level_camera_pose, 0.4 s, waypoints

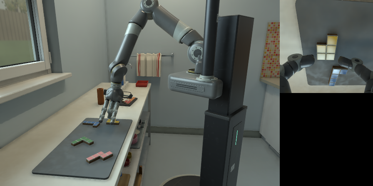R -168 428 1078, -16 99 -2, -12 -4 -99, 48, tips 0 -37 158, 30 125 157, 0 35 161, -30 124 157. Camera 479, 0 26 97, 100 1 0
R458607520484599498488496401048t500500500i500500500m500500500r500500500

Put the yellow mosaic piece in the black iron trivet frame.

R459614519484599498487496401048r500500501
